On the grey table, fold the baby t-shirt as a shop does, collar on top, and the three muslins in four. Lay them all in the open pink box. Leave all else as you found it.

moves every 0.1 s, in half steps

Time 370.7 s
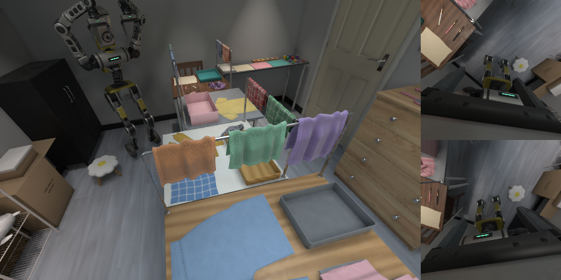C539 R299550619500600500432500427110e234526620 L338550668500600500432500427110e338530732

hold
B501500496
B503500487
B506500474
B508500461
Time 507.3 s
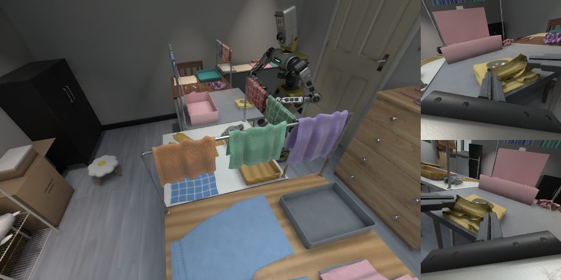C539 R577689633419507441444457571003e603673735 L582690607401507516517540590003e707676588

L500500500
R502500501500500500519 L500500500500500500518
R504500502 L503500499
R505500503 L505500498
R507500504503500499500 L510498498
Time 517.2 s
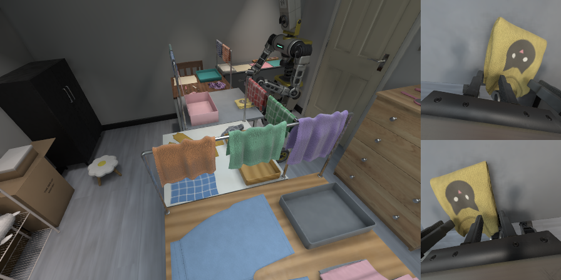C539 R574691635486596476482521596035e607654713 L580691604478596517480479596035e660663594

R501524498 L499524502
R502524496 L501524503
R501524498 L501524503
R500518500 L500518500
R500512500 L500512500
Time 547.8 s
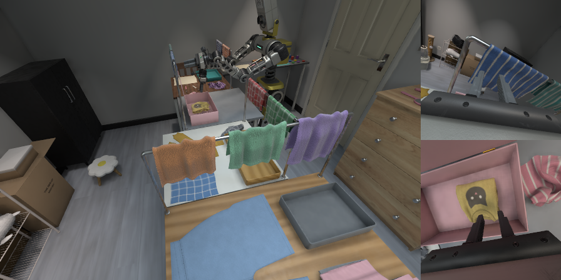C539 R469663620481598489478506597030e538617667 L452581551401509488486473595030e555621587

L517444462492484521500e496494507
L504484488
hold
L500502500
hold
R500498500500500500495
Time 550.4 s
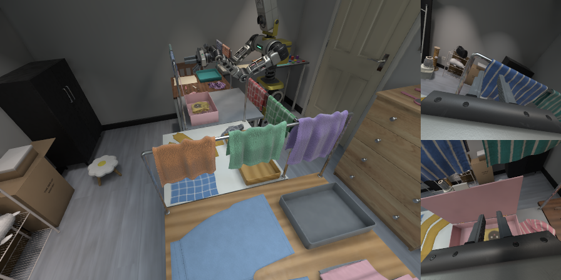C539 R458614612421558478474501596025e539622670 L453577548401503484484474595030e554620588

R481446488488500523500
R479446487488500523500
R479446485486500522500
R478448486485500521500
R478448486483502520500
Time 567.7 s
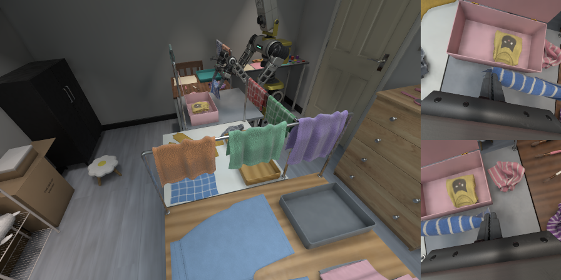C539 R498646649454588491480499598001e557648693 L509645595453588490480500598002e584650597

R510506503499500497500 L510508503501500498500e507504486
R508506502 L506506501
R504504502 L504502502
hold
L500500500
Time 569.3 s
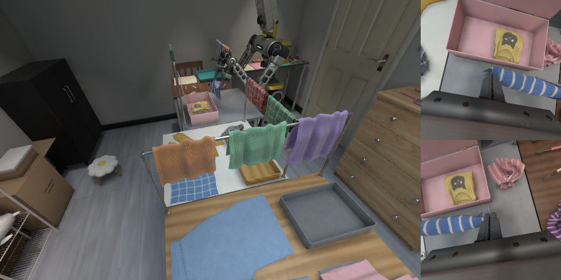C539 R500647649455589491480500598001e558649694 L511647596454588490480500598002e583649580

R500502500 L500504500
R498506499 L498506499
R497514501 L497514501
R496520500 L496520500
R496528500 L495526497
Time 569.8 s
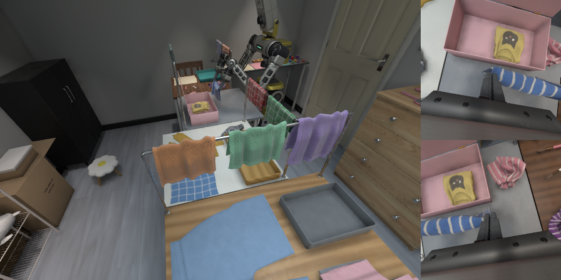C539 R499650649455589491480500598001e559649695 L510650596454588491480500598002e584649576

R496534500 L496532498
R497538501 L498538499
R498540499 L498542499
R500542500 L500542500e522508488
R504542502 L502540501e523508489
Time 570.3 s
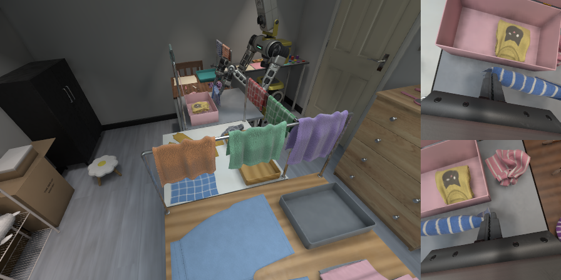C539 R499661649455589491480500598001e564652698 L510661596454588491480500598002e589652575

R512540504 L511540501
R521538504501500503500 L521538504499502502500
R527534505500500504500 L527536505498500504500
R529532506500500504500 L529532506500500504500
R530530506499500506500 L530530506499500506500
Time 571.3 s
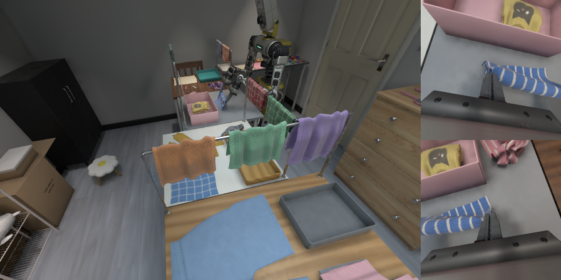C539 R515679652447584489480500598001e586658710 L525679599446584489480500598002e613657572

R533528506498500508500e538498531 L532528507498500508500
R532530507500500509500 L532530507498500508500
R532530507498500508500 L533530506498500508500
R533528506498500508500 L533528506498500508500
R533528506498500508500 L533528506497500510500
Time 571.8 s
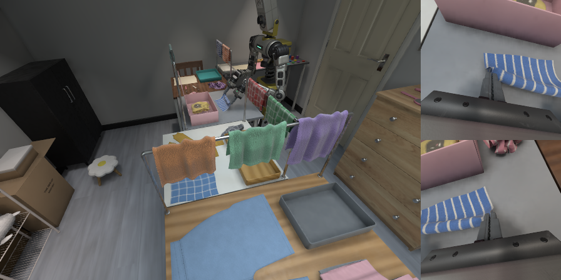C539 R524687654440579488480500598001e597657718 L535687600440579488480500598002e627657570

R532528507500500509500 L532528507497500510500
R530526506500500509500 L530526506498500508500
R529522506498500508500 L529522506499500506500
R524518505497500505500e520492519 L523518503499500506500
R519514503500500504500e505492521 L519514503
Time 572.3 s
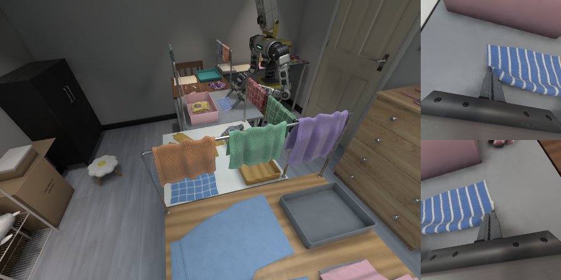C539 R531693656435575487480500598001e606655723 L542693602434574487480500598002e638655569

R513508502e496494516 L513510502499500502500
R505506503499500502500e494496512 L506506501499500502500
R502504501e494500508 L504504502499500502500
hold
L500500500
hold
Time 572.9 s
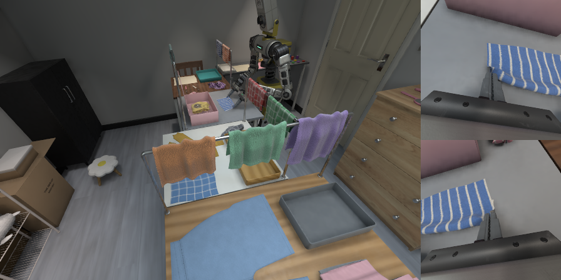C539 R533694656434574486480500598001e605654726 L544694602433573487480500598002e640654570

R499500502500500500524 L498500499500500500524
hold
R500500500
hold
hold
R502498501 L503498499
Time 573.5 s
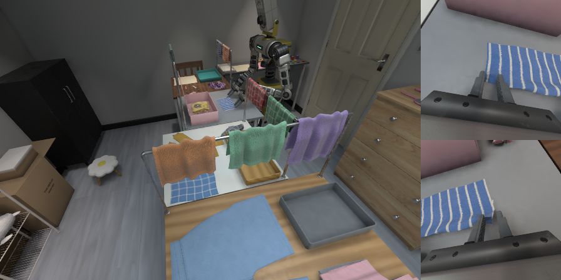C539 R533694656434574486480500598025e605654726 L543694602433573487480500598026e640654569

R503496504 L506496496
R504494509 L508494493
R507490513 L509490491
R509484513500498500500 L508480493501500498500
R511478514500496500500 L505472494501500494500
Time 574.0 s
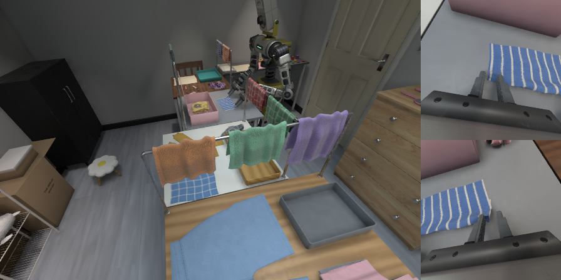C539 R534692659434574486479500598025e606653729 L545692601434574487480500598026e642653568

R509478513498494499500 L502466496502500492500e484502492
R506480510496492498500 L499464497502500487500e476504495
R503484504497494501500 L496470503503500486500
R500492500499496502500 L488474510504502484500
R501496498498496499500 L478480516502502483500
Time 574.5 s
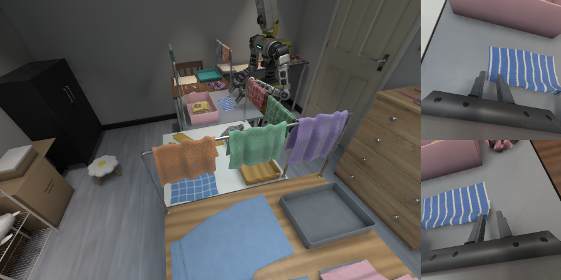C539 R536687661435573481474502597025e606650734 L545683601443581489481500598026e635655568

R499496497498496499500 L471482521503504481500
R498496499500496500500 L466484528503506481500
R499496497500496500500 L461484532503506481500
R499496497 L460486536503506481500
R499498497498498499500 L459488537503506481500
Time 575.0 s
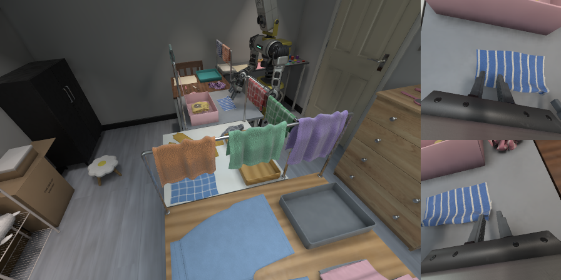C539 R536686660436574478471502596025e605649736 L535679609458590494486500599026e614659578

R500498496 L459490537503504481500
R497498496500498500500 L460492538502504483500
R500500496500496500500 L463494537503506486500
R499500497 L468496537502506487500
R499500497500498500500 L473500536502504487500
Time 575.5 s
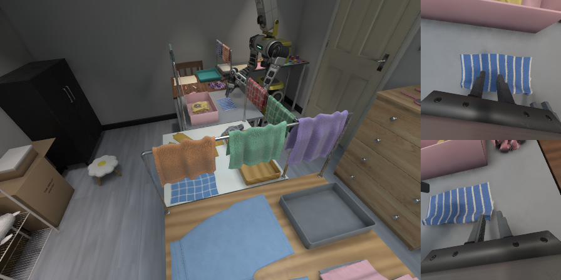C539 R535686659437574476468503595025e604649736 L524677619472596497491500600026e596656589

R499500497498498499500 L476502535502504487500
R499500497498498499500 L476504535501502489500
R496500498500498500500 L476504535501502489500
R497500496500498500500 L475506537501504489500
R497500496500498500500 L477506537502504492500
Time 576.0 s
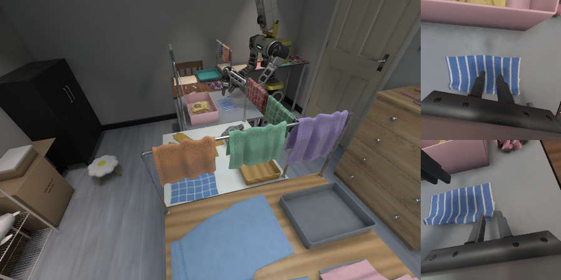C539 R535686658437574475467504594025e603649736 L517678629484599499494500600026e585651598

R497502496498498499500 L478508538502502492500
R499502497499496497500 L478512538500502491500e464476518
R497502496 L478514538500504491500e461474507
L481514537501502494500e463472506
R497500496500498500500 L485512535501502494500e468472506
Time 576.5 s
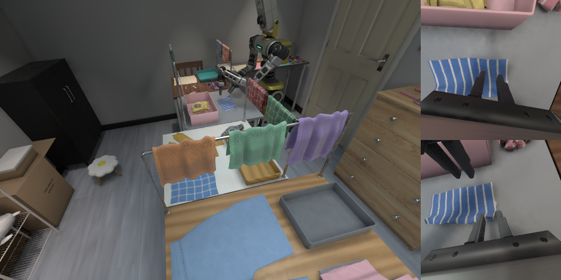C539 R534686657439574473465505593025e601650736 L512681640492600500496500600026e575644602

L486512531e470474505
R498502499 L488512523501502498500e478480504
R499502497 L491510518501502498500e484484505
L495506513501500498500e487488504
R500500500499500497500 L497502510e491492500
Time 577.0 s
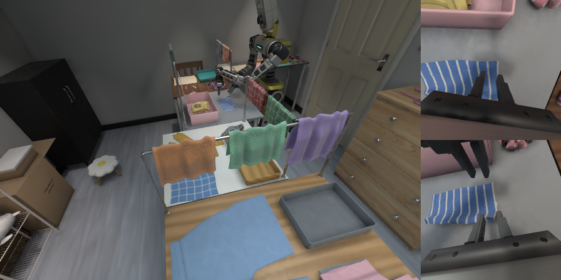C539 R534687657439574473464505593025e601650736 L509684646495600500498500600026e569638604

Le494496499
R500500500500500500500
hold
R500502500
hold
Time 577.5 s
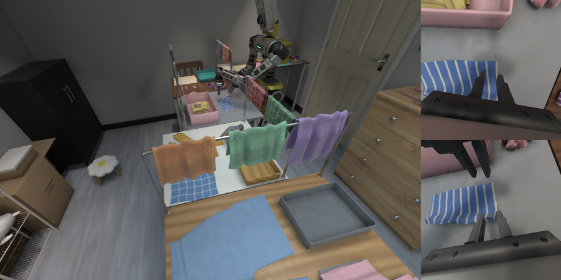C539 R534687657440575472464505593025e601650736 L509684646495600500497500600026e569638603

Re512504495
Re529508483
Re533508479
hold
R500500500
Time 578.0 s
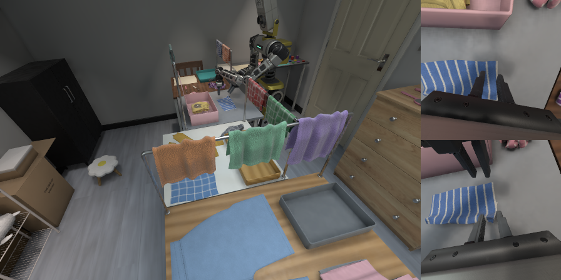C539 R534687657440575472464505593025e606651733 L509684646495600500497500600026e569638603

hold
hold
R500498500 L501500498
L501498494e496500489
R500496500 L503496486500498500500e496502478
R500494500501500498500 L505494480499498502500e500506473
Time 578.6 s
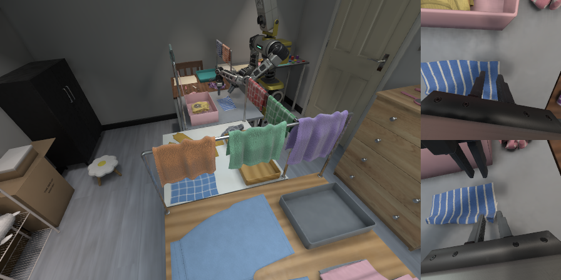C539 R534686657440575472464505593025e606651733 L509683644494600500497500600026e568638601

R497494501 L510492476499496502500e507512472
R496494500501500498500 L511492470501496503500
R496494500502500496500 L511492461500496504500
R492492498503500495500 L512492459500494504500
R490494497504500493500 L512494459501494503500
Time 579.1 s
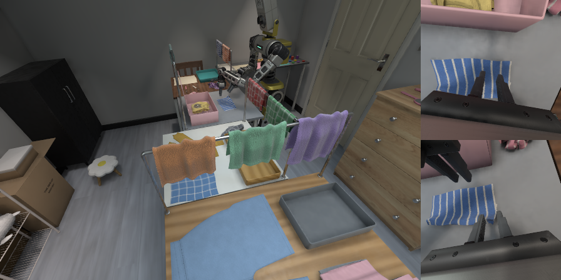C539 R532684657443578474464505593025e603652732 L512681635491600500492499600026e572642592

R490496497502500492500 L512496459500494504500
R487496498502502492500 L512498459500494504500
R487498500502502492500 L512498459500494504500
R485500499504502493500 L512498459501494503500
R486500497504502493500 L510500458500494504500
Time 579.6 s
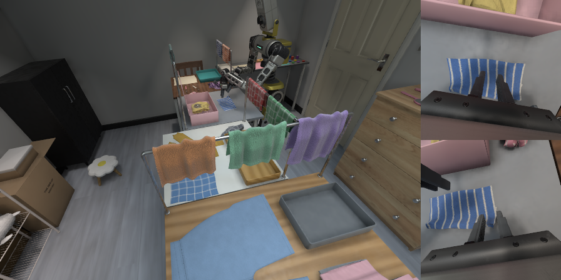C539 R529684656448582477466505594025e597654728 L516680623486599500487498599026e578646583

R485500495503502490500 L509500460500494504500
R482500495503502490500 L509500460500494504500
R474502494504502488500 L511504456500492504500
R468504493505502485500 L511508452500492504500
R461506489505504482500 L509510451502492505500
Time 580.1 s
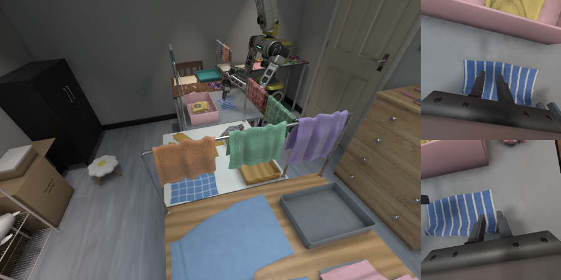C539 R522684654458589481468505595025e588656721 L518681611482598499480497598026e585649574

R454510484505504480500 L509514451502492505500
R453512483505504480500 L511518452502492505500
R454512485505504480500 L512520454500492504500
R457514487506504483500 L509522460499494506500
R462518487505504485500 L506526467500494504500
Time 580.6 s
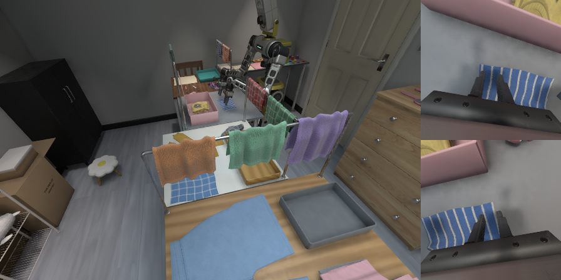C539 R509688650474596488473505596025e573655708 L521687598477597498473495596026e594651566

R473520491503504490500 L505526478501496503500
R483522494500502496500 L503526486
R490526497501500498500 L503530495
R495530497 L501532498
R498528499 L500528500e504500497
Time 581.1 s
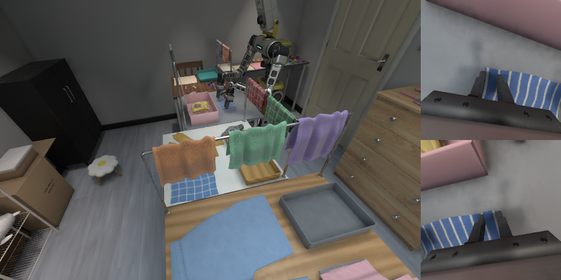C539 R505695649478597489475505597025e569654703 L522695596476597498472495596026e599652564

R500524500 L500522500
R500518500 L500516500
R500510500 L500512500
R500504500
L500500500
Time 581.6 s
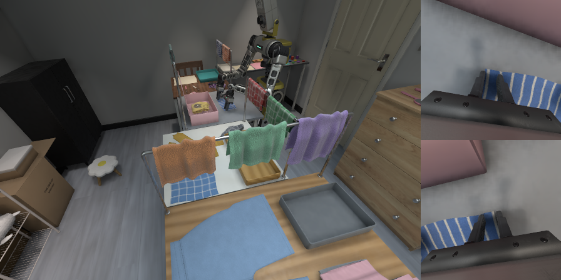C539 R505699649478597489475505597025e570655703 L522698596476597498472495596026e599652564

hold
hold
L500502500
R500502500 L500506500
R500504500 L502508501
R500504500 L502506501
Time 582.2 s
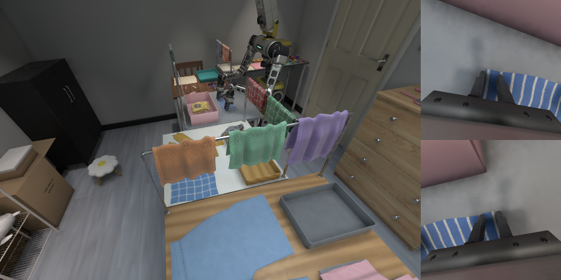C539 R505699649478597489475505597025e570655703 L522699596476597498472495596026e599652564

hold
hold
R501502498500500500497 L499504502500500500497
R500502496500500500496 L500504504500500500508
R501502494 L499504506500500500497
R501502494498500499497 L499504506
